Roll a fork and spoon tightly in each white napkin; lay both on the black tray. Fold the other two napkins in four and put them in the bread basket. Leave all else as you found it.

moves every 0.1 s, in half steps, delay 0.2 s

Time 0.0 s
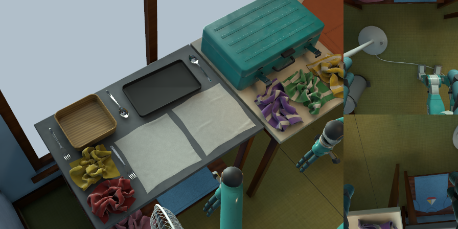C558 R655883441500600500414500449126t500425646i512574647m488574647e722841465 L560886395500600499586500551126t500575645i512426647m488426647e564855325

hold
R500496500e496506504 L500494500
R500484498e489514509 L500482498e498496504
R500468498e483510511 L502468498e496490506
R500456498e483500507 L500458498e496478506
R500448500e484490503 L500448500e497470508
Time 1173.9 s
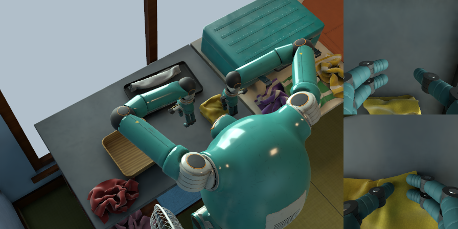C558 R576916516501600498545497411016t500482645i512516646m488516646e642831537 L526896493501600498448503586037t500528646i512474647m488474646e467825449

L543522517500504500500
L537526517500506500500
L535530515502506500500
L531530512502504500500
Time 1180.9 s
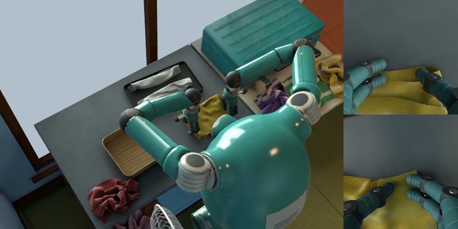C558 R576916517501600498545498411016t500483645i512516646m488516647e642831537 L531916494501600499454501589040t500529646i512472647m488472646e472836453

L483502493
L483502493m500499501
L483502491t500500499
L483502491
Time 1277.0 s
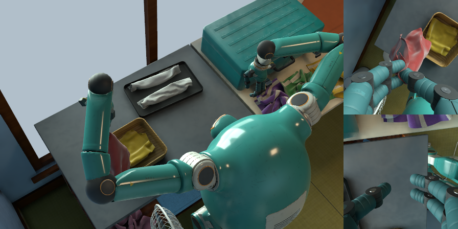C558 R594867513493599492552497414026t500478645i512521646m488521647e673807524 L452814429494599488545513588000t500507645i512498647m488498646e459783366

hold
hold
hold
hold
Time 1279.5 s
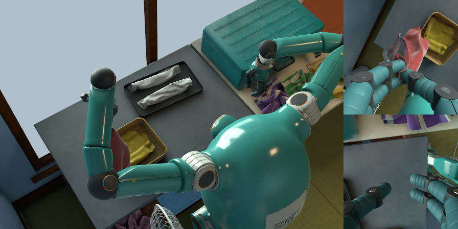C558 R596867513492599492552497414026t500478645i512521646m488521647e675806523 L455808431494599488543514589000t500507645i512498647m488498646e461777368

R513498507 L551490538500494500500e499482536
R512498507500500502500 L555494540500494498500e505476539
R512498505 L557496545500492498500
R512500505 L557496545500492500500
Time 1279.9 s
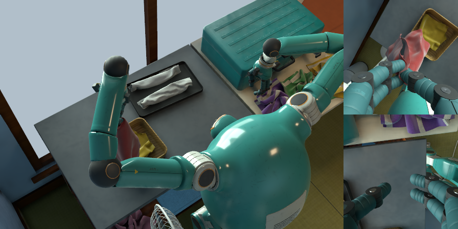C558 R599866514491599491552497414026t500478645i512521646m488521647e679803519 L464804437494599487539515591000t500507645i512498647m488498646e463771376

R510498505500500502500 L557496543502494500500
R510498505 L555498540502496500500
R510496503 L555500540500496498500e521468540
R510498503498500502500 L555500540500496498500e525468540
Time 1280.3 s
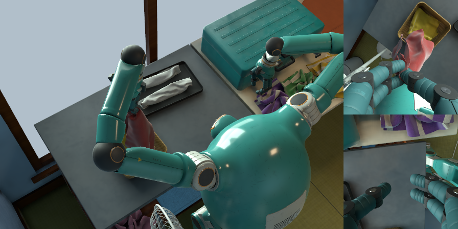C558 R601866516490599490552497415026t500478645i512521646m488521647e681801516 L478803448495599486534515593000t500507645i512498647m488498646e465764384

R510498503 L555500540
R510498503 L555502540500498500500
R508496503 L555500540502496500500
R508498503500500502500 L553502540
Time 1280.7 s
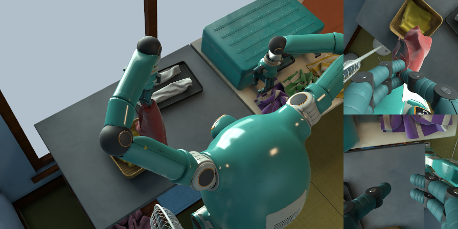C558 R604865516489599489552497415026t500478645i512521646m488521647e683799513 L490804456495599486532515594000t500507645i512498647m488498646e470758394

R508498503 L553502540500496498500e531476543
R508498503498500502500 L553502538
R506500502 L555502540500496500500
R506502502 L553506540
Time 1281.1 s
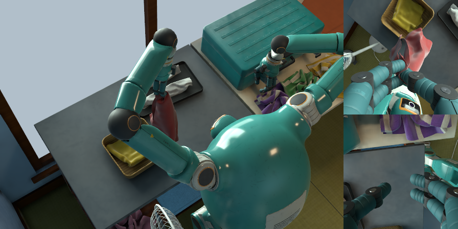C558 R605865517488599489552497415026t500478645i512521646m488521647e685797511 L501804465496599486529514594000t500507645i512498647m488498646e476753404

R506500502 L553504540502498500500
R506498502 L551504538502498500500
R506500502 L551508538e537490541
R504500502 L551514538500498498500e539492543
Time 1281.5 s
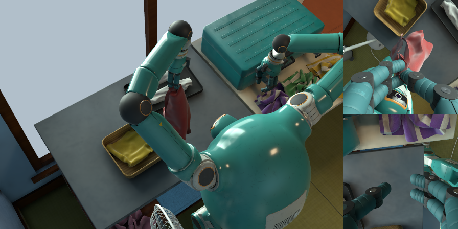C558 R607865517487598488552497415026t500478645i512521646m488521647e686796509 L513805474496599486528515595000t500507645i512498647m488498646e483750414

R504500502 L551518538
R504498502 L549520538500498500500
R504500502 L549524538500496500500
R504500502 L551526538
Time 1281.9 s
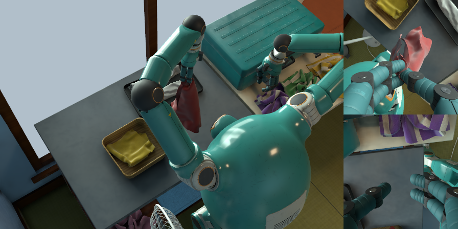C558 R608864518487599488552497415026t500478645i512521646m488521647e687796508 L524807482496599486526514595000t500507645i512498647m488498646e491748423

R504500502 L551528540
R504500502 L547530538
L538526529502498500500e532506531
L528518522e525504520
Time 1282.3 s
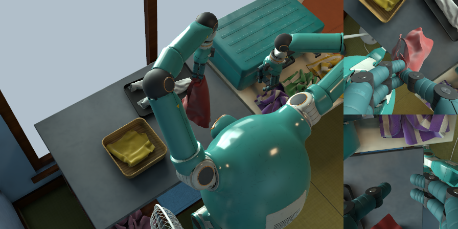C558 R608864518487599488552497415026t500478645i512521646m488521647e687795507 L535813490496599486525515596000t500507645i512498647m488498646e499750434

R500500500 L513508511e513502511
hold
L500498500
hold
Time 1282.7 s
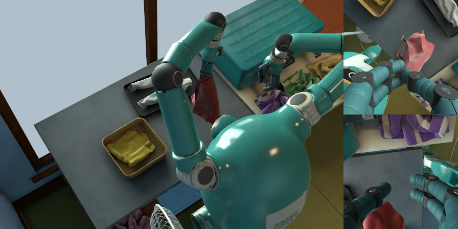C558 R609865518487598488552497415026t500478645i512521646m488521647e687795507 L541817495496599486524514596000t500507645i512498647m488498646e504751439

hold
hold
hold
hold
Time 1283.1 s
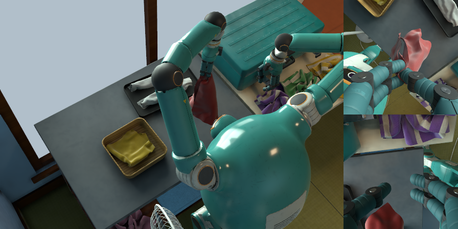C558 R609865519487598488552497415026t500478645i512521646m488521647e687795507 L541817495496599486524514596000t500507645i512498647m488498646e504751439

hold
hold
hold
hold
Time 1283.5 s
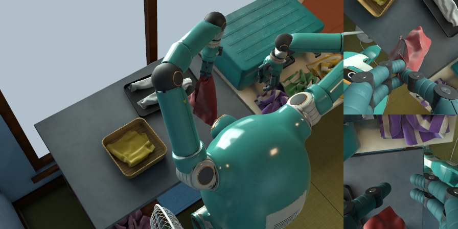C558 R609865518487598488552497415026t500478645i512521646m488521647e687795507 L541817495496599487524514596000t500507645i512498647m488498646e504751439

hold
hold
hold
hold
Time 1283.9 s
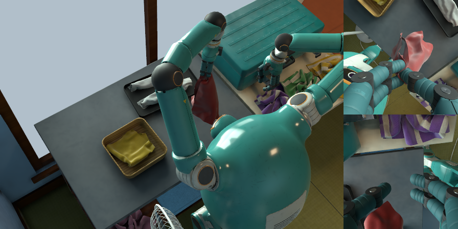C558 R609864519487598488552497415026t500478645i512521646m488521647e687795507 L541817495496599487524514596000t500507645i512498647m488498646e504751439

hold
hold
hold
hold
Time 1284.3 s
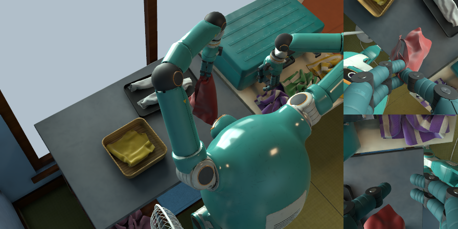C558 R609865519487598488552497415026t500478645i512521646m488521647e687795507 L541817495496599487524514596000t500507645i512498647m488498646e504751439

hold
hold
hold
hold
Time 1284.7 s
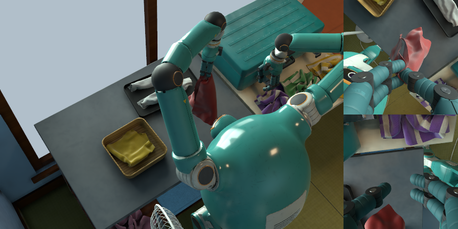C558 R609865519487598488552497415026t500478645i512521646m488521647e687795507 L541817495496599487524514596000t500507645i512498647m488498646e504751439

hold
hold
hold
hold
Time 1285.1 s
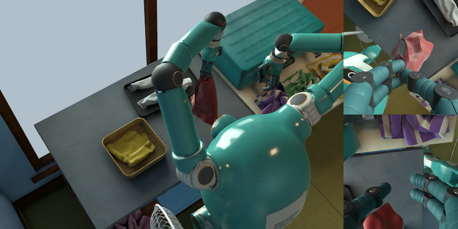C558 R609865519487598488552497415026t500478645i512521646m488521647e687795507 L541817495496599487524514596000t500507645i512498647m488498646e504751439

hold
hold
hold
hold
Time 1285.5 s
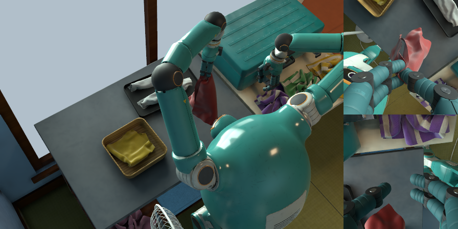C558 R609865519487598488552497415026t500478645i512521646m488521647e687795507 L541817495496599487524514596000t500507645i512498647m488498646e504751439

hold
hold
hold
hold
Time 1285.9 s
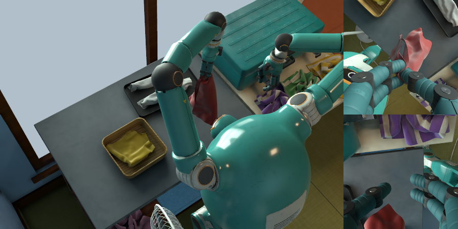C558 R609865519487598488552497415026t500478645i512521646m488521647e687795507 L541817495496599487524514596000t500507645i512498647m488498646e504751439

hold
R494496502498500504500t500498500i500502500m500502500 L496498502500490500500
R486494501495502508500t500495500i500505500m500505500 L490496503500480498500
R480492500495502510500 L486492505500472498500
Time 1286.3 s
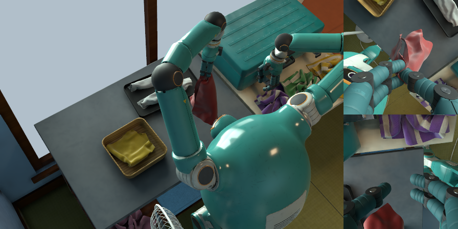C558 R609865519487598488552497415026t500478645i512521646m488521647e687795507 L541817495496599487524514596000t500507645i512498647m488498646e504751439

R476490500495502510500 L482490505500468500500
R474488502495502512500 L481490507502464500500
R472488502493502512500 L481492507502464500500
R472490500493502512500 L482492505502464500500
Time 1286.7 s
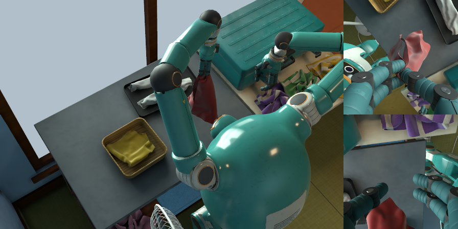C558 R605863519481597485551497414035t500474645i512525646m488525647e687795508 L538816496499599486506514599000t500507645i512498648m488499646e503751438

R472490500493502512500 L481490507502464500500e501492488
R472490502493502512500 L481490507500464500500
R472490500495502512500 L482492505500464500500e492500495
R472492500495504512500 L481492507502464500500e482504495
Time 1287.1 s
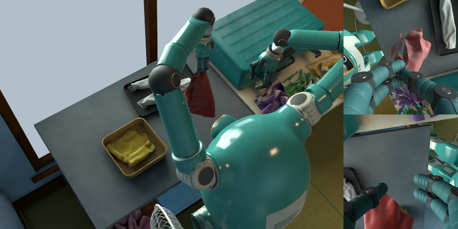C558 R598860519473594481550497413035t500473645i512526646m488526647e686797510 L534814497503599488479512597000t500506645i512497648m488499646e502749436

R472492500495506512500 L482492505502464500500e486502495
R472492500493506512500 L482492505500464500500
R470492500493504512500 L481494507500464500500
R470490500495504512500 L483492507502464500500e490500493
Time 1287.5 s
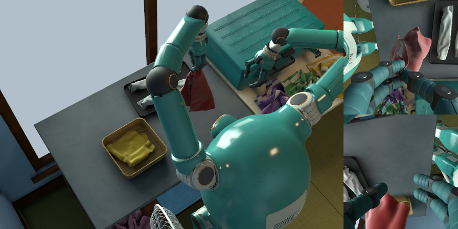C558 R592858519464591478548498412036t500473645i512526646m488526647e684798512 L531812499506599490454512588000t500506645i512497648m488499646e500749434

R470490500495506512500 L481492507502464500500e484504495
R470492498495506512500 L482494505500464500500e490502495
R470494498495506512500 L481494507500464500500e494500494
R470494498495506512500 L481494507502464502500e490502495
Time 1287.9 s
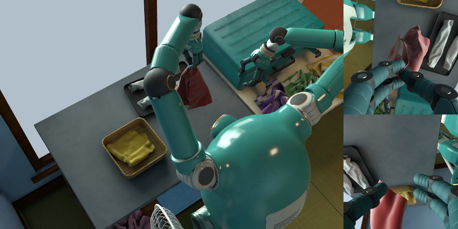C558 R586856519456586476545498411036t500473645i512526646m488526647e683800514 L527810500508599492432511573000t500506645i512497648m488500645e498750433

R468494500495506512500 L481494507502464502500m500516490e486504495
R468492500495508512500 L482494505500464500500e490502495
R468494498495508514500e496502506 L482496505500464500500
R468496496495508514500e496502506 L481496507500464500500
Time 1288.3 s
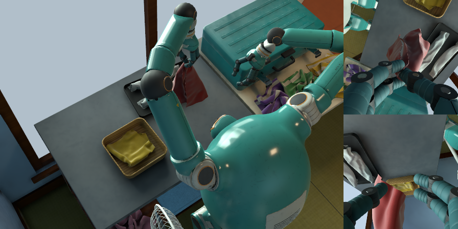C558 R579855518448581475541498409036t500473645i512526646m488526647e681802516 L523809501508600495415510552000t500506645i512497648m488500645e496750432

R468496496497508512500 L483492507500464500500e494500494
R466498495495508512500 L481496507500462502500e488506499
R466496497495508512500 L481498507500464502500e490504497
R466498497495510512500 L483498507500464500500
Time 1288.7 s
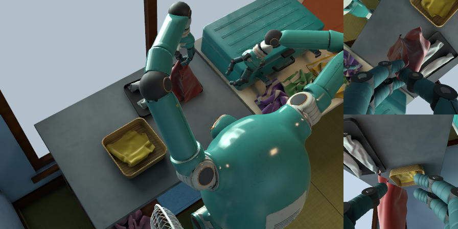C558 R572854518439575476535499406036t500473645i512526646m488526647e680804518 L519808503510600497404510528000t500505645i512497648m488500645e495750431

R466498495497510514500 L483496507502464500500e494500496
R466500495497510514500 L482498505500464502500e488506497
R464500495497512512500 L482498505500464502500
R464500495497512512500 L481498507500464500500
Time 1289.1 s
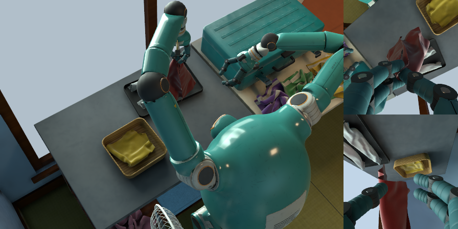C558 R564853517431569478529499404036t500473645i512526646m488526647e678806521 L515807504509600500400509501000t500505645i512497648m488500645e494750431

R464498493499510514500 L483496507500464500500e498500498
R464500493499512514500 L483498507500464500500e488508501
R462500493497512512500 L481500507500464502500
R462500495497512512500 L479500506500464502500
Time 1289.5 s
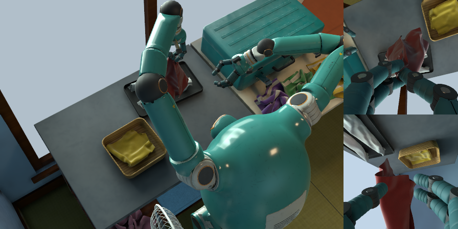C558 R556853516423562483521499402036t500473645i512526646m488526647e675809523 L511807505508600502404508475000t500505645i512496648m488500645e493751430

R462500493499512512500 L483498507500464502500e500500498
R465502491499512514500 L483500507500464500500e492506501
R464502493499512514500 L481502507500462500500e492506501
R462502493499514512500 L481500507500464500500e502500504
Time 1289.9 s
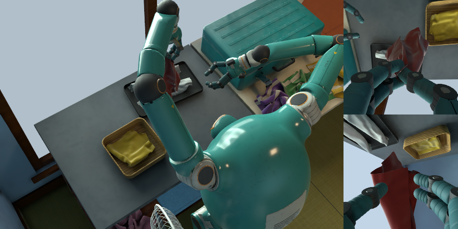C558 R548853515417554489513500401036t500473645i512526646m488526647e670813527 L507807507506600504414507450000t500505645i512496648m488500645e492751430

R462502493501516512500 L484500505498464500500
R462502493501516514500 L484500505498464500500
R462500495501516514500 L483498507500464502500
R460502493501516512500 L481500507500464502500
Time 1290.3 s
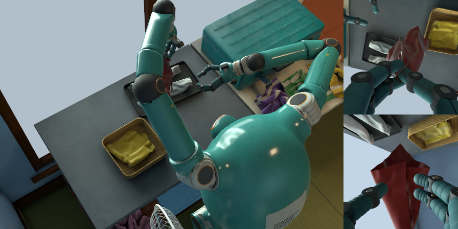C558 R539853513411546497503500400036t500473645i512526646m488526647e664824531 L503807508505600505430506429000t500505645i512496648m488500645e491752431

R460502493501514512500 L483502507500466500500
R468504494499512510500 L486500505500472500500
R478502496499510508500 L490500503500478500500
R488500497
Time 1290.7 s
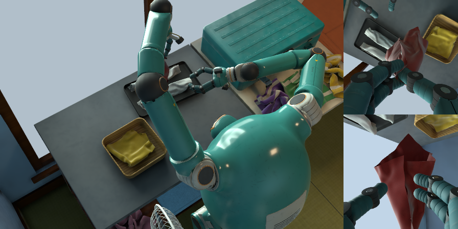C558 R531853512408537507492500400036t500473645i512526646m488526647e654840532 L500807510503600505451506413000t500505644i512496648m488500645e493752432

hold
L500500500
hold
hold
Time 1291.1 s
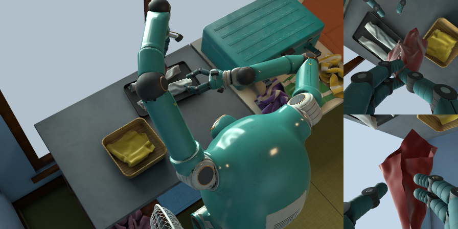C558 R528853512407534511488500401036t500473645i512526646m488526647e650846532 L498807510502600505460506409000t500505644i512496648m488500645e493751432

hold
hold
hold
hold
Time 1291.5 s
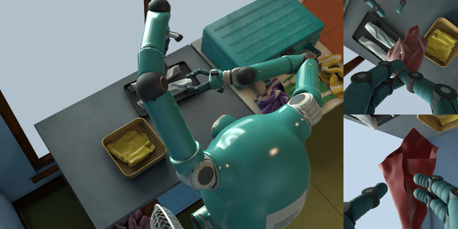C558 R528853512407534511488500401036t500473645i512526646m488526647e650846532 L498807510502600505460506409000t500505644i512496648m488500645e493751432

hold
hold
hold
hold
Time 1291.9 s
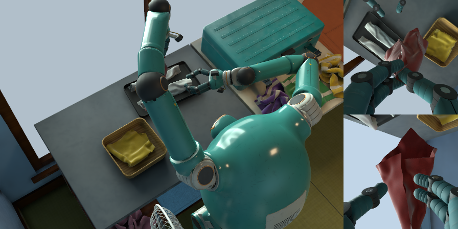C558 R528853512407534511488500401036t500473645i512526646m488526647e650846532 L498807510502600505460506409000t500505644i512496648m488500645e493751432

hold
hold
hold
hold
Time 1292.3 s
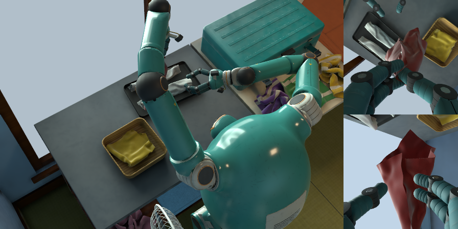C558 R528853512407534511488500401036t500473645i512526646m488526647e650846532 L498807510502600505460506409000t500505644i512496648m488500645e493751432

hold
hold
hold
hold
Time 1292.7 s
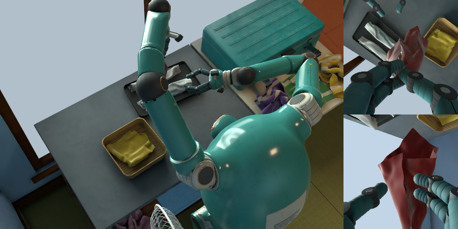C558 R528853512407534511488500401036t500473645i512526646m488526647e650846532 L498807510502600505460506409000t500505644i512496648m488500645e493751432

hold
hold
hold
hold
